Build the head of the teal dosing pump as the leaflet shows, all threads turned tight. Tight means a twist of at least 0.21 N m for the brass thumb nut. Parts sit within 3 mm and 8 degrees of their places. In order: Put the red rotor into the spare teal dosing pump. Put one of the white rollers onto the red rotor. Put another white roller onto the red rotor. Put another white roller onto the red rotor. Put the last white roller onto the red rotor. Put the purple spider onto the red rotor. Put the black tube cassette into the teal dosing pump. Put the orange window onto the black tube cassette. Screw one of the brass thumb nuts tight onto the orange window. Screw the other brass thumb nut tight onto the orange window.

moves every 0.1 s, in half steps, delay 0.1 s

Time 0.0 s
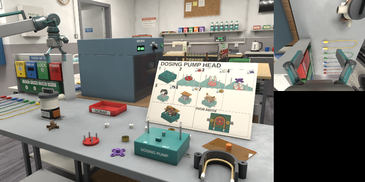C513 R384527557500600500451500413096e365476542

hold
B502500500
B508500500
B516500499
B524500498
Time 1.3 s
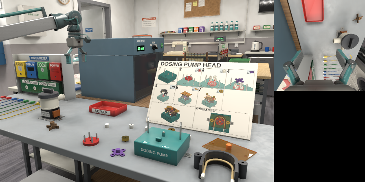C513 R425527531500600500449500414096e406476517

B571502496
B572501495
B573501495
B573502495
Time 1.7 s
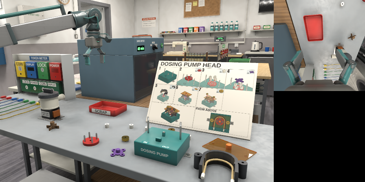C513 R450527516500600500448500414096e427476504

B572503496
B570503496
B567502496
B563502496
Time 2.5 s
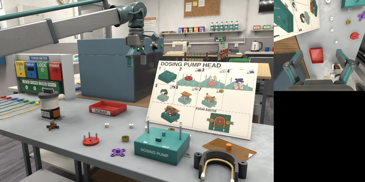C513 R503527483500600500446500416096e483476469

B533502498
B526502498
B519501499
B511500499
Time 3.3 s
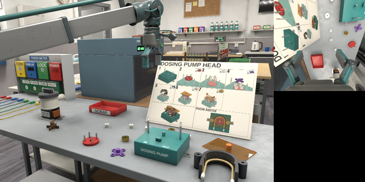C513 R514527476500600500446500416096e494476462

hold
hold
R492500494500500500476
R480500484500498500500
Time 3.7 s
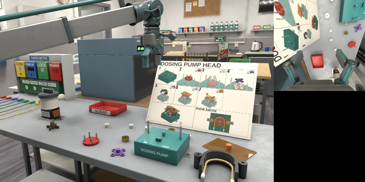C513 R515527476500600500446500416096e494476462

R450502462500494500500
R418510438500492500500
R392534418500490500500
R378562406500488500500
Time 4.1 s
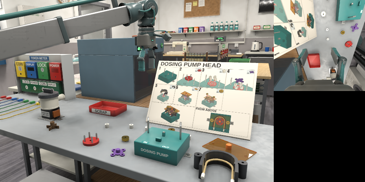C513 R504529468500600500449500414072e484478454

R376590404500488500500
R376606406500488500500
R378616408500488500500
R378620408500488500500
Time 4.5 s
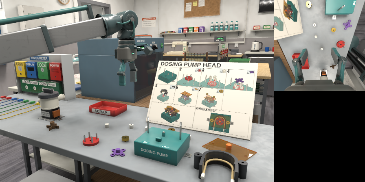C513 R485544453500600500454500411072e464492440

R380620410500488500500
R382620410500488500500
R384620412498490502500
R392614418500490502500
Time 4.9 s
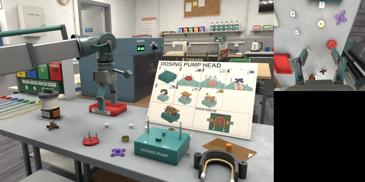C513 R466563440500600500460500408072e445509426

R418590436500492500500
R444562458500494500500
R470534478
hold
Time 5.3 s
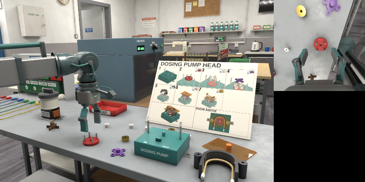C513 R455575432500600500464500407072e434519418

hold
hold
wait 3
R500508500
R502518502
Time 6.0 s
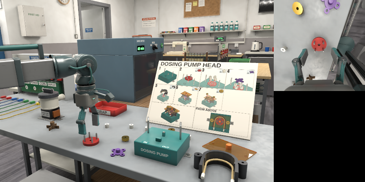C513 R454576431500600500464500407072e433520417

R502536502
R502550502
R502556502
R500552500
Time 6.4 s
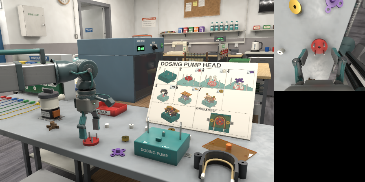C513 R455581431500600500464500407072e434523418

R500538500
R500524500500500500460
R500512500500500500460
R500506500500500500460
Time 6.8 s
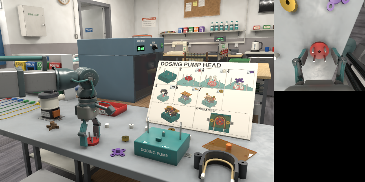C513 R455587431500600500464500407072e434529418

R500502500500500500460
R500502500500500500460
R500500500500500500490
R500500500500500500490
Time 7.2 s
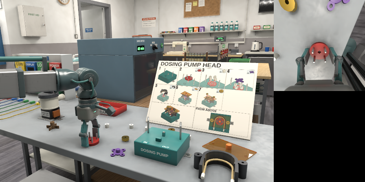C513 R455588431500600500464500407059e434529418

R502490500500500500490
R508472498500498500500
R530438492500492500500
R558408486500484500500
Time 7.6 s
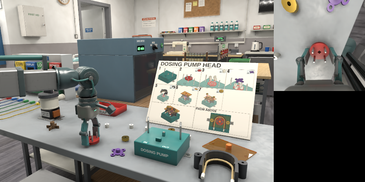C513 R455585431500600500464500407059e434528418

R592390478500474500500
R616382472500468500500
R634386468500462500500
R644394464500460500500
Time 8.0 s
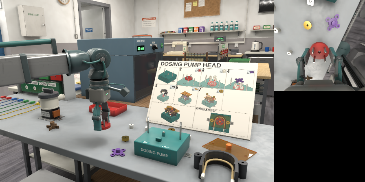C513 R472567427500600500480500402059e450512415

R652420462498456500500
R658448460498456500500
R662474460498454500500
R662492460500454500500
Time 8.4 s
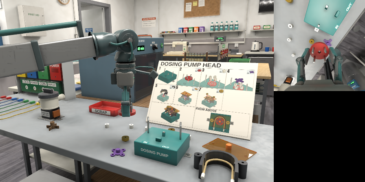C513 R496556421499600500503500400059e473503411

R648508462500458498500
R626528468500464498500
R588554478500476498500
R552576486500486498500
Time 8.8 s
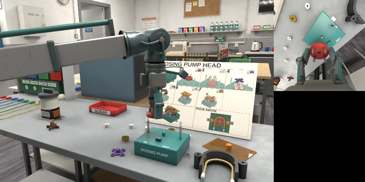C513 R515558416500600500522500402059e490503408

R524572494500492500490
R508556498500496500490
R502532500500498500490
hold
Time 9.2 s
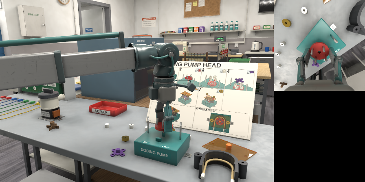C513 R520569415500600500527500404058e496514407

hold
hold
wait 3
R500498500500514500500
R500498502500536500500
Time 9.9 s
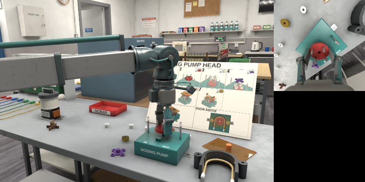C513 R519570415500600500526500403058e496514407

R500502502500544498500
R500506502500534500500
R500510500
R500512500
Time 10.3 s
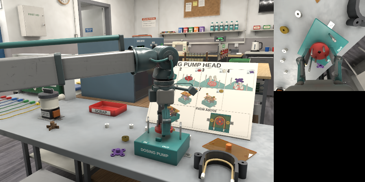C513 R519570415500600500507500400058e496515407

R500514500500502500500
R500514500
R500516500
R500516500
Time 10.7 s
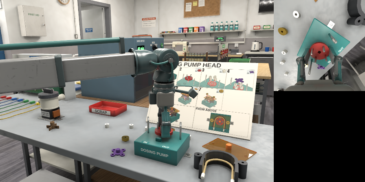C513 R519573415500600500506500400058e496517407

R500516500
R500516500
R500512500
R500508500
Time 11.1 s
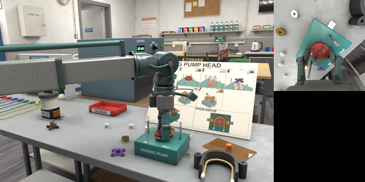C513 R519575415500600500506500400058e496519407

hold
hold
R500502500500500500510
hold
hold
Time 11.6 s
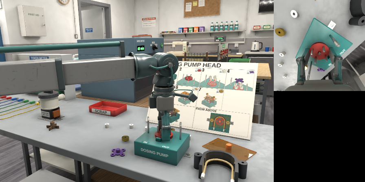C513 R519575415500600500506500400061e496519407

hold
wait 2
R500494500
R500484500
R500460500
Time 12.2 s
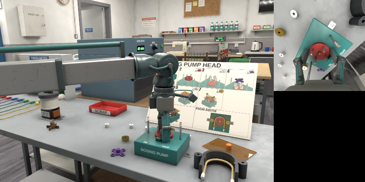C513 R520575415500600500506500400068e496519407

R500428500
R512406510500504500500
R530396522500512500500
R556418544500522500462
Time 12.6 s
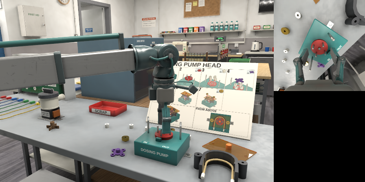C513 R520564415500600500505500400068e497508408

R584456564500532500500
R604506578500536500500
R610552582500538500500
R596586572500534500500
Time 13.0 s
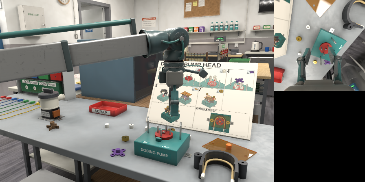C513 R533558425500600500489500401042e512505418

R568604554500526500500
R540596532500516500500
R520572516
R508542506
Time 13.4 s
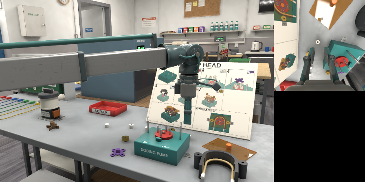C513 R544573433500600500476500403030e521518424

R502522502
R500508500
hold
hold
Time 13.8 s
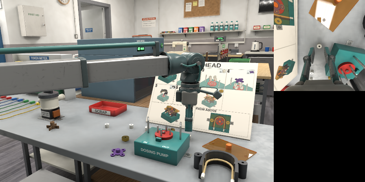C513 R544577433500600500475500403030e521520424

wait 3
R500508500
R500518500
R500534500
R500544500
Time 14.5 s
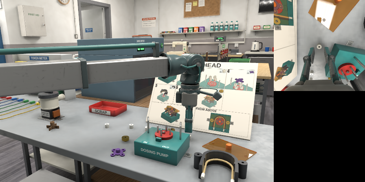C513 R544579433500600500475500403030e521522424

R500540500
R500528500
R500516500
R500510500500500500470
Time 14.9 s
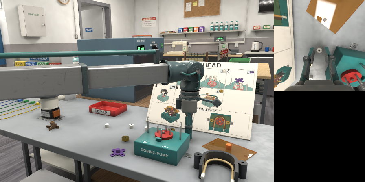C513 R544584433500600500475500403030e521526424

hold
hold
hold
hold
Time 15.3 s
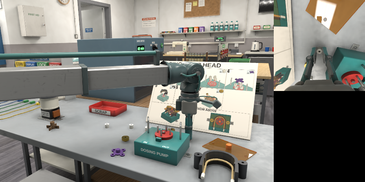C513 R544585433500600500475500403017e521528424

hold
hold
R500490500
R496476498
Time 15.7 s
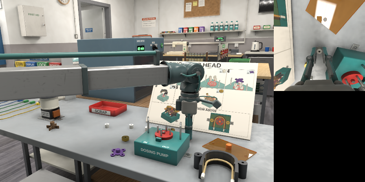C513 R544585433500600500475500403017e521527424

R484444490500506500500
R466414478500512500500
R438392460500522500500
R414388446500528500500
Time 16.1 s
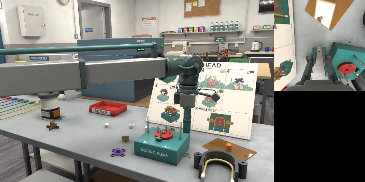C513 R540574431500600500470500405017e517518422

R402406438500532500500
R402434438500532500500
R424472452500526500500
R450498468500518500500
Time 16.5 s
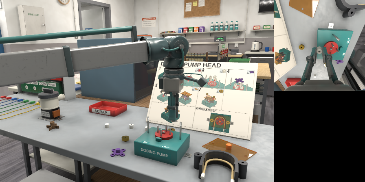C513 R525562422500600500455500411017e502507413

R474508484
hold
hold
hold
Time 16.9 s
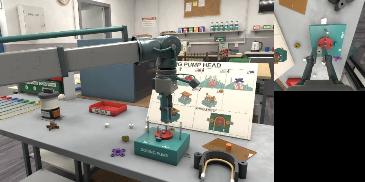C513 R522563420500600500451500413017e499508411

R500502500
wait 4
R500504500
R502506500
R502510500
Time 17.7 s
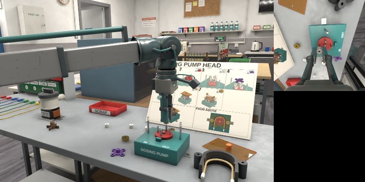C513 R522563420500600500451500413017e499508411

R502512500
R500514500
R500516500
R500516500
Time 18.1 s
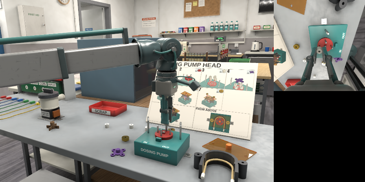C513 R522565420500600500451500413017e499510411

R500516500
R500516500
R500516500
R500516500
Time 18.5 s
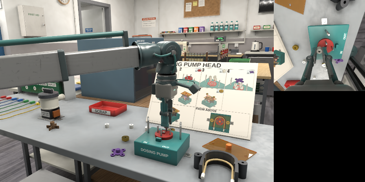C513 R522567420500600500451500413017e499512411

R500514500
R500514500
R500514500
hold
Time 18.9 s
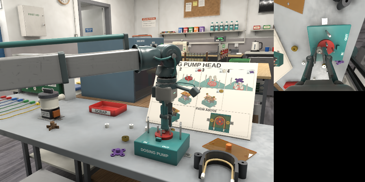C513 R522570420500600500451500413017e499514411

hold
hold
R500500500
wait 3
R500500500500500500510
R500500500500500500507
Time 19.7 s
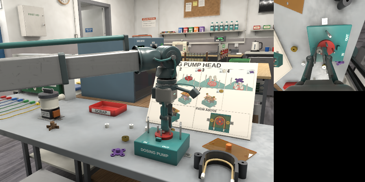C513 R522570420500600500451500413017e499515411

hold
hold
R500496500
R500488500
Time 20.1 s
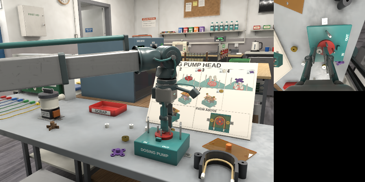C513 R522570420500600500451500413024e499515411

R496474506
R490456520
R480450544500500502506
R466464578
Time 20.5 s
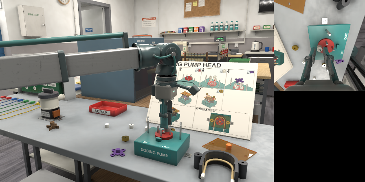C513 R522566421500600500451500413024e498510413

R454490608
R444522628500500500500
R442552632
R444576626
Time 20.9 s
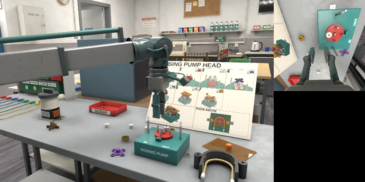C513 R516564435500600500451500413030e494509424

R454582606
R466570576
R480546546
hold
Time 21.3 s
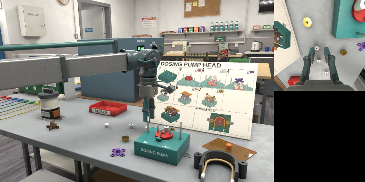C513 R508576453500600500451500413030e486520442

R496510510
hold
hold
hold
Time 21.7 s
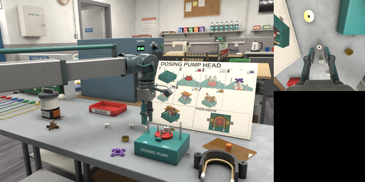C513 R507578455500600500451500413030e486522443

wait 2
R500508500
R500518500
R500530500
R500538500
R500534500
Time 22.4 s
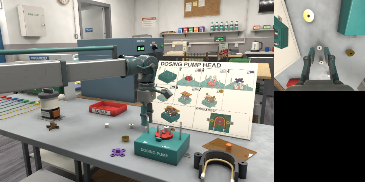C513 R507581455500600500451500413030e486525443

R500524500500500500470
R500512500
hold
hold
